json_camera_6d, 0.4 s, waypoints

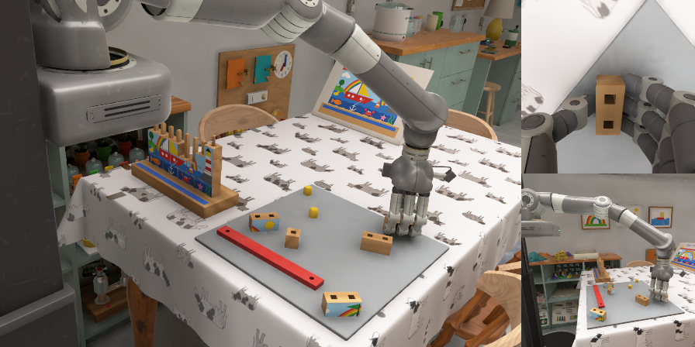R 340 122 1157, -8 91 40, -10 39 -91, 25, tips 0 -24 175, 30 24 177, 0 24 177, -30 24 177. Base. Camera 612, 8 -90 -43
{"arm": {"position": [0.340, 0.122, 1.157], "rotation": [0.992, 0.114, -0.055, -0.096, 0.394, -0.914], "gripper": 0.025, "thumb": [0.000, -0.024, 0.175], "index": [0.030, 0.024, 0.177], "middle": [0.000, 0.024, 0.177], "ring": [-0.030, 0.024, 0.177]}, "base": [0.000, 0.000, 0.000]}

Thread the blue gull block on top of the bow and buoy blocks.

{"arm": {"position": [0.336, 0.081, 1.142], "rotation": [0.992, 0.114, -0.055, -0.096, 0.394, -0.914], "gripper": 0.009, "thumb": [0.000, -0.006, 0.168], "index": [0.030, 0.014, 0.174], "middle": [0.000, 0.013, 0.175], "ring": [-0.030, 0.014, 0.175]}, "base": [0.000, 0.000, 0.000]}
